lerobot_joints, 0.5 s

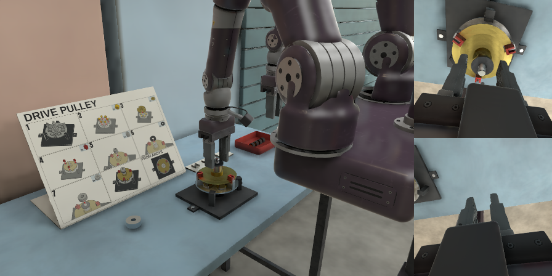R joints 3 10 37 109 1 25 -4, 373 -204 1036, 0 1 -100, 1 -100 -1, 25. L joints -23 31 33 97 1 19 23, 389 47 954, -1 0 -100, 0 -100 0, 49. Torso joints 827. Base. Camera -162 676 1344, 64 -68 -36, -73 -68 0
{"right_j1.pos": 3.0, "right_j2.pos": 9.7, "right_j3.pos": 36.7, "right_j4.pos": 108.8, "right_j5.pos": 0.8, "right_j6.pos": 24.5, "right_j7.pos": -4.4, "right_grip.pos": 26, "left_j1.pos": -23.3, "left_j2.pos": 31.0, "left_j3.pos": 33.3, "left_j4.pos": 97.4, "left_j5.pos": 0.5, "left_j6.pos": 18.5, "left_j7.pos": 22.9, "left_grip.pos": 52, "t1.pos": 826.9, "forward.pos": 0.0, "left.pos": 0.0, "turn_left.pos": 0.0}

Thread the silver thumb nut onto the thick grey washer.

{"right_j1.pos": 2.9, "right_j2.pos": 9.8, "right_j3.pos": 36.7, "right_j4.pos": 108.7, "right_j5.pos": 0.8, "right_j6.pos": 24.6, "right_j7.pos": -4.3, "right_grip.pos": 26, "left_j1.pos": -21.0, "left_j2.pos": 25.1, "left_j3.pos": 31.3, "left_j4.pos": 100.7, "left_j5.pos": 0.5, "left_j6.pos": 23.1, "left_j7.pos": 26.0, "left_grip.pos": 52, "t1.pos": 826.9, "forward.pos": 0.0, "left.pos": 0.0, "turn_left.pos": 0.0}
